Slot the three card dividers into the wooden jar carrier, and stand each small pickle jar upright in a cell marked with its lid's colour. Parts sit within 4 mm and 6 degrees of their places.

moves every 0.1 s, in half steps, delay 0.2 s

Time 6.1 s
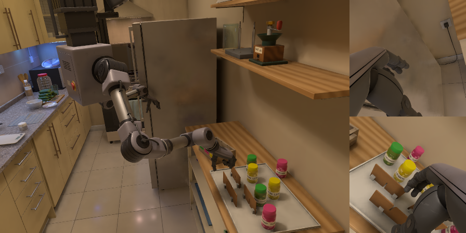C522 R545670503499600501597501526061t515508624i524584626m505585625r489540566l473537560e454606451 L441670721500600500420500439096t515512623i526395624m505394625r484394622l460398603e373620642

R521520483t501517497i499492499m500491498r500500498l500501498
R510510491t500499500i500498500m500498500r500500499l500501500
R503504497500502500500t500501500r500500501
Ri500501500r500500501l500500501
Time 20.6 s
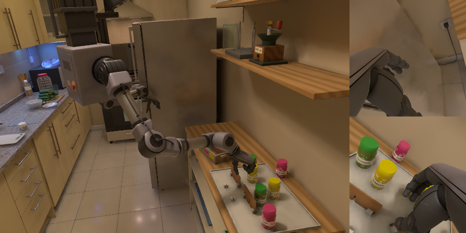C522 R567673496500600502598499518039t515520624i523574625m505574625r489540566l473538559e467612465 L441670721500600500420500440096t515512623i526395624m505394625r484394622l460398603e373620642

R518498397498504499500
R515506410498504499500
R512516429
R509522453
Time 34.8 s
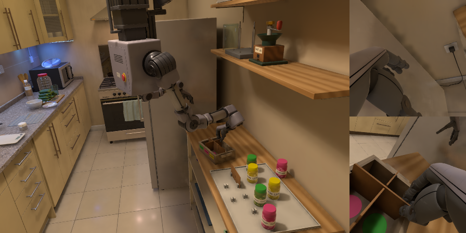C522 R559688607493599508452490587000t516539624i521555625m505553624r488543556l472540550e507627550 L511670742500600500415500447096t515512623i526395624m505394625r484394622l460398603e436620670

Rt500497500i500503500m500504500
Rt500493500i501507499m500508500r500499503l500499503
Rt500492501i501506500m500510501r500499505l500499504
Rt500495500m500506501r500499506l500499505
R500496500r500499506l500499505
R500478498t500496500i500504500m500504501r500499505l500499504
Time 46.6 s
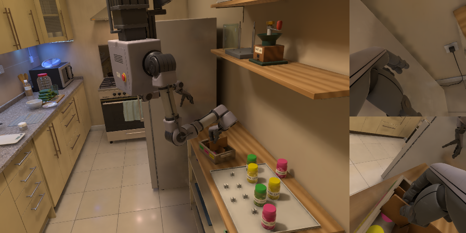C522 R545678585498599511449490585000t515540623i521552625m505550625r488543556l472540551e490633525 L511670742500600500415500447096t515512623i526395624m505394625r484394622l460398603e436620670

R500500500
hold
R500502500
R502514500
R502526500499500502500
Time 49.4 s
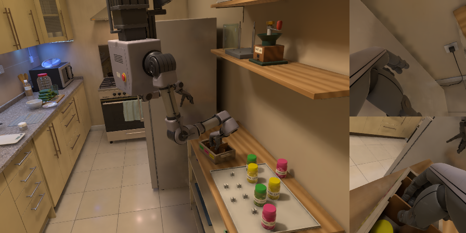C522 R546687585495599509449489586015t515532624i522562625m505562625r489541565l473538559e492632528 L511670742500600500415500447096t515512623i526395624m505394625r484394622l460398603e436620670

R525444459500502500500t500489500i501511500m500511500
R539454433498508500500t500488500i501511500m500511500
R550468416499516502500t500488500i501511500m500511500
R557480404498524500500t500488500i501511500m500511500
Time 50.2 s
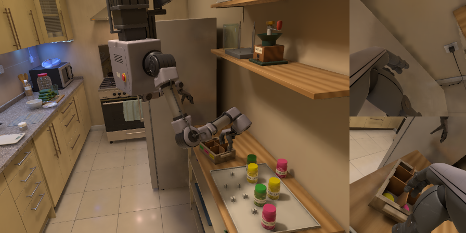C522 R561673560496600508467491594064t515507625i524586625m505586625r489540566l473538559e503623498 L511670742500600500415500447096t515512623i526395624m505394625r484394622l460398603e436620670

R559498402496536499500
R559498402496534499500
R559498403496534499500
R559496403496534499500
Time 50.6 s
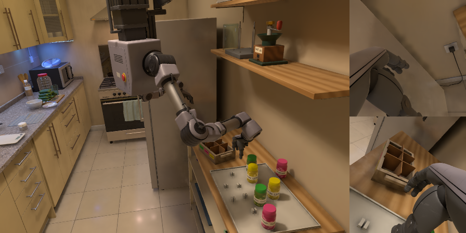C522 R573673539498600505491495599065t515507625i524587625m505587625r489540566l473538559e509608478 L511670742500600500415500447096t515512623i526395624m505394625r484394622l460398603e436620670

R559496402496536499500
R558498400496534499500
R557498402496534499500
R558498406496530499500
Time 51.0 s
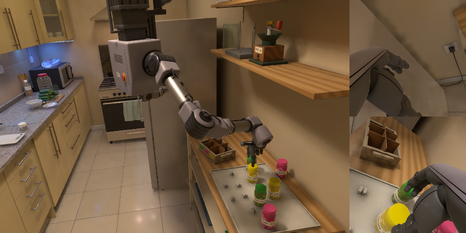C522 R585672518499600503516498599065t515507625i524587625m505587625r489540566l473538559e514594468 L511670742500600500415500447096t515512623i526395624m505394625r484394622l460398603e436620670

R556498406496524499500
R549500420498516499500
R541502430
R529510452500504500500
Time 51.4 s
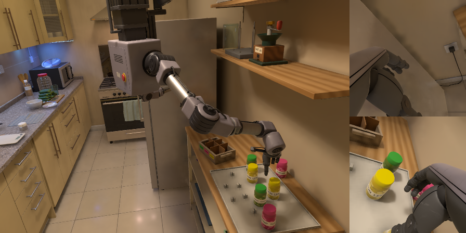C522 R597671499500600500535500594065t515506625i524587625m505587625r489540566l473538559e518588466 L511670742500600500415500447096t515512623i526395624m505394625r484394622l460398603e436620670

R518516471
R507516488
hold
hold
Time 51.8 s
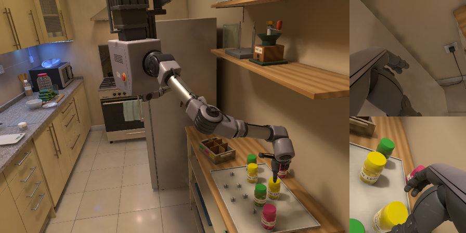C522 R602673490500600501538499593065t515506625i524587625m505587625r489540566l473538559e523591471 L511670742500600500415500447096t515512623i526395624m505394625r484394622l460398603e436620670

hold
R500518498t500502500i500497500m500498500
R500534498498500499500t500506500i499494500m500494500
R500538502t500509500i499490500m500491500
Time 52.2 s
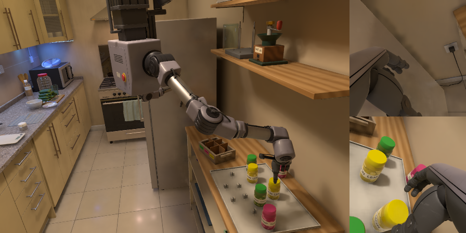C522 R602674489500600500538500593065t515507625i524587625m505587625r489540566l473538559e523592472 L511670742500600500415500447096t515512623i526395624m505394625r484394622l460398603e436620670

R500530502t500511500i499489500m500489500
R500516500t500511500i499489500m500489500
Rt500510500i499490500m500489500
Rt501512498i500494499m500496498r500500499l500500499
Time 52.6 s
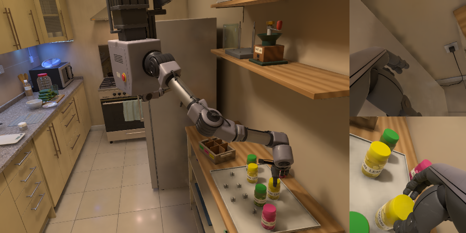C522 R602681489500600500538500593046t515516625i523576625m505577625r489540566l473538559e525597478 L511670742500600500415500447096t515512623i526395624m505394625r484394622l460398603e436620670

Rt502529492i499487497m500489496r500500497l500500498
Rt504543484i498480494m500484492l500500497
Rt504540485m500482493r500500497
Rt505542484i498475493m500478492r500500497l500500498
Rt506539486i498476494m500479493l500500498
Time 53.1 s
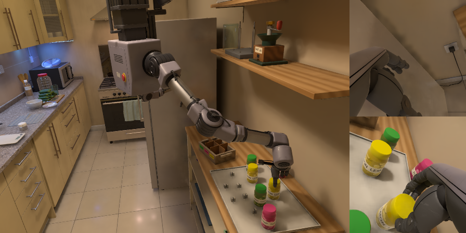C522 R602681489500600499538500593041t514519624i523575625m505574625r489540564l473538557e525597478 L511670742500600500415500447096t515512623i526395624m505394625r484394622l460398603e436620670

Rt505531491i498480496m500483495r500500497l500500498
Rt505531491i498481496m500484495r500500497l500500498
Rl500501498
Rr500501497l500501498
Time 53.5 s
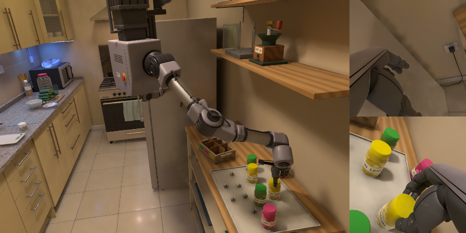C522 R602681489500600499538500593040t514519624i523574625m505574625r489540561l473538555e525597478 L511670742500600500415500447096t515512623i526395624m505394625r484394622l460398603e436620670

R498502500
R498504500
Rt505534490m500484495r500501499l500501499
Rt505538487i498478494m500482494r500502499
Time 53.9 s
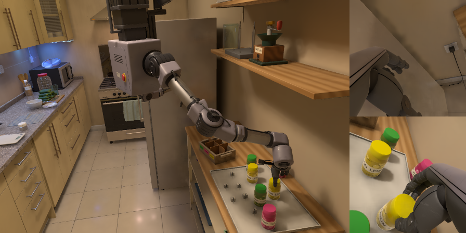C522 R603681489500600499538500593041t514518624i523574626m505574625r488541557l473539552e525597478 L511670742500600500415500447096t515512623i526395624m505394625r484394622l460398603e436620670

Rt506541485i498476493m500480493l500501499
Rt506543483m500479492l500501499
R496496501i498475493
R496482501
R500456500t506540485i498477493m500481493
R504424501t506541485i498476493m500480493
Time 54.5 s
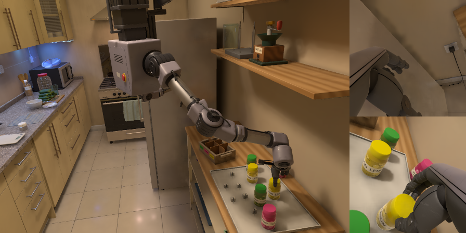C522 R602681489500600500538500593040t515519624i523574625m505574625r488543556l472540551e525597478 L511670742500600500415500447096t515512623i526395624m505394625r484394622l460398603e436620670

R502406516t506543484m500479493
R495400540t505542484
R490414568m500480493
R485436590
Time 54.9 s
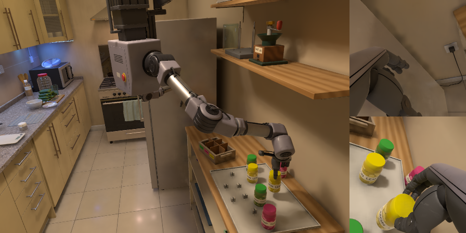C522 R602668490501600499538501593040t515519624i523574625m505573625r488543556l472540551e522586468 L511670742500600500415500447096t515512623i526395624m505394625r484394622l460398603e436620670

R478458606t505541485
R473478609502498501500
R467488611t505540486i498477494m500481493
R461494612
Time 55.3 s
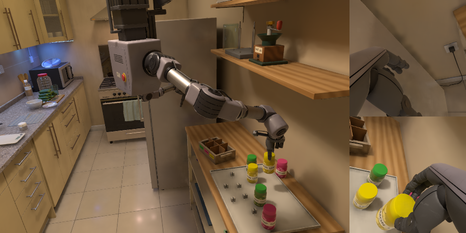C522 R599654507500600499538501593040t515518624i523574625m505573625r488543556l472540551e523571461 L511670742500600500415500447096t515512623i526395624m505394625r484394622l460398603e436620670

R456494607
R451494602
R446494599
R438494599t504539486
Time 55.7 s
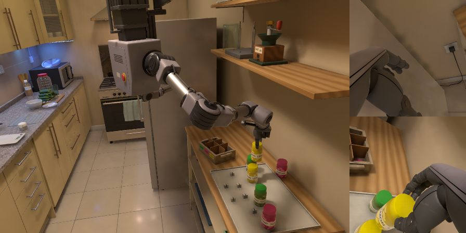C522 R591653530500600500537501593040t515518624i523574626m505573625r488543556l472540551e518585464 L511670742500600500415500447096t515512623i526395624m505394625r484394622l460398603e436620670

R431494597
R427494592500498500500
R424494586
R421494581
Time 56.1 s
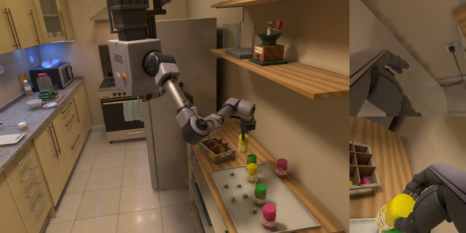C522 R579652551500600500537500593040t515518624i523574626m505573625r488543556l472540551e509606476 L511670742500600500415500447096t515512623i526395624m505394625r484394622l460398603e436620670

R417498575
R416502570
R426514559
R442530543
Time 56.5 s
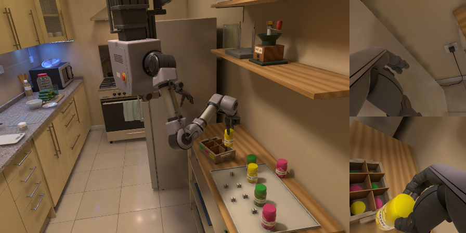C522 R562651568500600500537500593040t515518624i523574626m505573625r488543556l472540551e493626500 L511670742500600500415500447096t515512623i526395624m505394625r484394622l460398603e436620670

R465538525
R482536511
R497524503
hold
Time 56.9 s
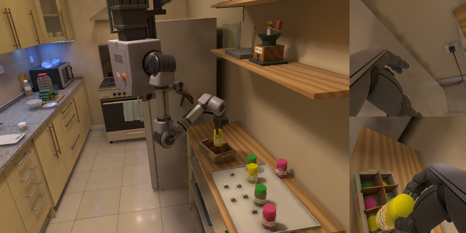C522 R550656577500600500537500593040t515518624i523574626m505573625r488543556l472540551e475633522 L511670742500600500415500447096t515512623i526395624m505394625r484394622l460398603e436620670

hold
R500498500
hold
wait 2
R502496500
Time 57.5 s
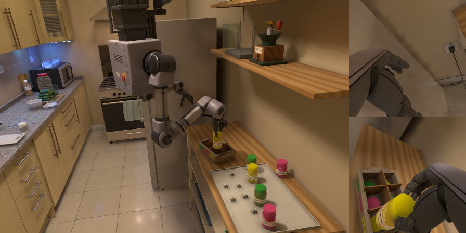C522 R549659578500600500536500593040t515518624i523574626m505573625r488543556l472540551e473633523 L511670742500600500415500447096t515512623i526395624m505394625r484394622l460398603e436620670

hold
hold
hold
R502506501502500501500
R504514501
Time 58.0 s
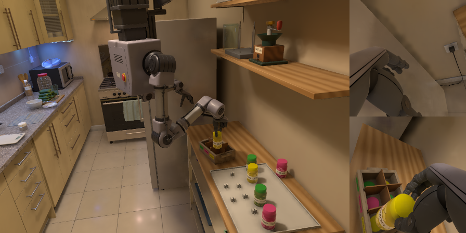C522 R549659578500600500536500593040t515518624i523574626m505573625r488543556l472540551e473633523 L511670742500600500415500447096t515512623i526395624m505394625r484394622l460398603e436620670

R504520499502500501500
R502524500
R500532500
R500540500
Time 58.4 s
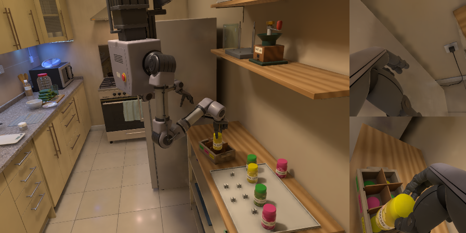C522 R550663578499600501536499593040t515518624i523574626m505573625r488543556l472540551e474633521 L511670742500600500415500447096t515512623i526395624m505394625r484394622l460398603e436620670

R498548500
R500552500
R500546500
R500538500
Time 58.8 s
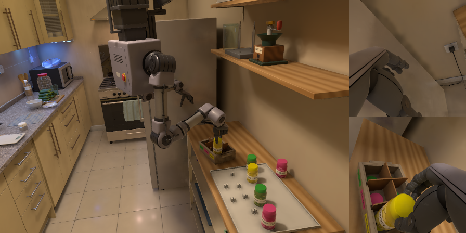C522 R550672578499600501536499593040t515518624i523574626m505573625r488543556l472540551e472632520 L511670742500600500415500447096t515512623i526395624m505394625r484394622l460398603e436620670

R500526500
R500516500
hold
hold
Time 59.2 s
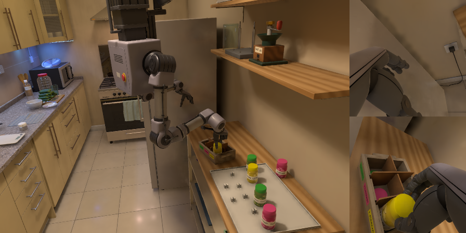C522 R550679578499600501536499593040t515518624i523574626m505573625r488543556l472540551e471632521 L511670742500600500415500447096t515512623i526395624m505394625r484394622l460398603e436620670

hold
R500500500t502521496i499488498m500490498
Rt500499500i500499500m500499500
Ri500501500m500501500
hold
R500500500t500501500i500501500m500501500
Rt500500499i500501500m500501500
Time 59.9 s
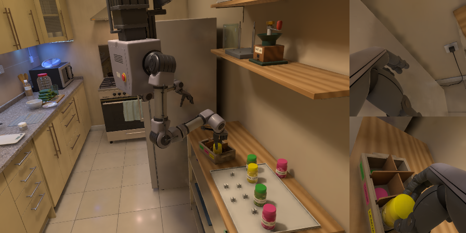C522 R550680578499600501536499593044t515516625i523575626m505574626r488543556l472540551e471632521 L511670742500600500415500447096t515512623i526395624m505394625r484394622l460398603e436620670

Rt500496500i500505500m500505500
Rt500493500i501508500m500508500r500498505l500499504
Ri501506500r500499505l501497505
Rt500498500i500502500m500503500r500499505l501498506
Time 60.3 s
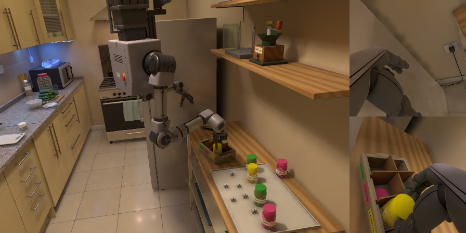C522 R550680578499600501536499593047t515515624i523578626m505576626r488543556l472540551e471632521 L511670742500600500415500447096t515512623i526395624m505394625r484394622l460398603e436620670

Rt500501500i500499500r500499505l500499505
Rt500502500m500499500r500499505
Rt500502500r500499504l500500502
hold
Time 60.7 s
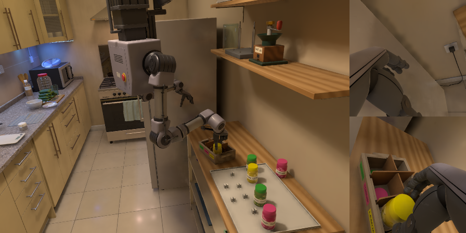C522 R550680578499600501536499593058t515510624i524583626m505583626r488541562l473538557e471632521 L511670742500600500415500447096t515512623i526395624m505394625r484394622l460398603e436620670

hold
R503478497t500496500i500504500m500504500
R509460494t500495500i500505500m500505500
R533460482500506500500
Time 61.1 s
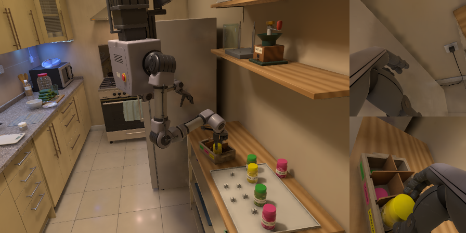C522 R550679578499600501536499593056t515511624i524582626m505582626r489540565l473538559e471632521 L511670742500600500415500447096t515512623i526395624m505394625r484394622l460398603e436620670

R554476468500514500500
R565486462498526500500
R559496463498534500500
R550500469500540500500
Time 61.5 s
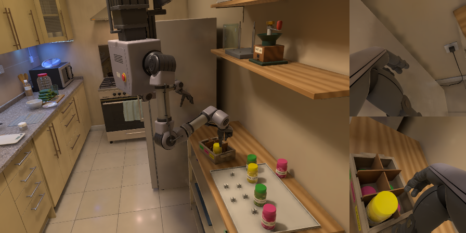C522 R558672573499600501542499591065t515507624i524587626m505587626r489540566l473538559e477632515 L511670742500600500415500447096t515512623i526395624m505394625r484394622l460398603e436620670

R545500473500540500500
R541500476500540500500
R539500476500540498500
R538500477500538498500
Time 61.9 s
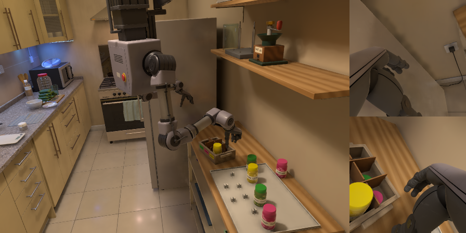C522 R568672567498600501566500575065t515507624i524587626m505587626r489540566l473538559e482631511 L511670742500600500415500447096t515512623i526395624m505394625r484394622l460398603e436620670

R539500476498540499500
R539500476498540500500
R539500476500538500500
R539500476500540498500
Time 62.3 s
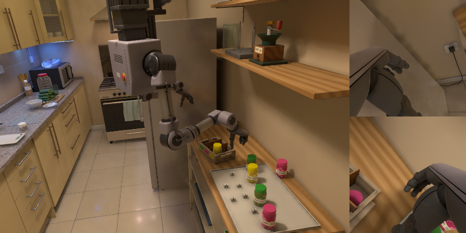C522 R576672562499600501585500553065t515507624i524587626m505587626r489540566l473538559e484631511 L511670742500600500415500447096t515512623i526395624m505394625r484394622l460398603e436620670

R539500476498540499500
R540500478498538500500
R539500476498538500500
R539498476500540498500
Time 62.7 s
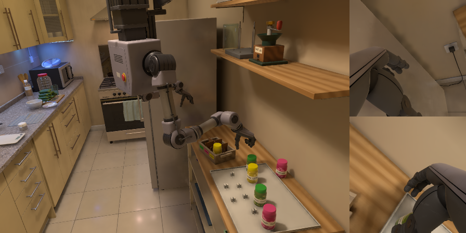C522 R585672557499600501596500527065t515507624i524587626m505587626r489540566l473538559e488631514 L511670742500600500415500447096t515512623i526395624m505394625r484394622l460398603e436620670

R538500477500540498500
R539500476498538500500
R541500476498538500500
R541500476498540500500
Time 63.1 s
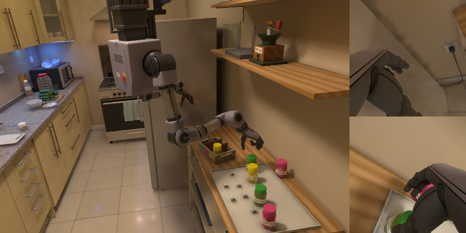C522 R593672551500600501600500499065t515507624i524587626m505587626r489540566l473538559e493631517 L511670742500600500415500447096t515512623i526395624m505394625r484394622l460398603e436620670

R538500477498540500500
R539498476500540498500
R539498476500538498500
R539500476498540500500
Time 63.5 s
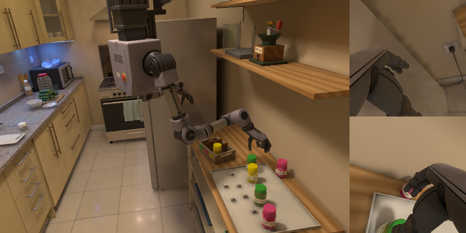C522 R601672546499600501596501471065t515507624i524587626m505587626r489540566l473538559e501630522 L511670742500600500415500447096t515512623i526395624m505394625r484394622l460398603e436620670

R539500476498540500500
R541500476498540500500
R543500473498538500500
R551498471500538498500
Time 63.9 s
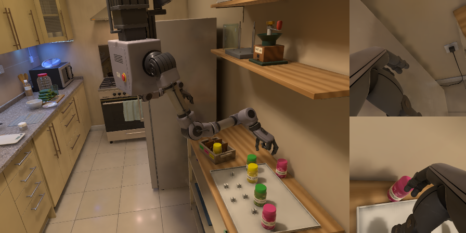C522 R609672541500600501584501445065t515507624i524587626m505587626r489540566l473538559e510628526 L511670742500600500415500447096t515512623i526395624m505394625r484394622l460398603e436620670

R556500468500538498500
R559502463498530500500
R558506466498518500500
R541512476500508500500
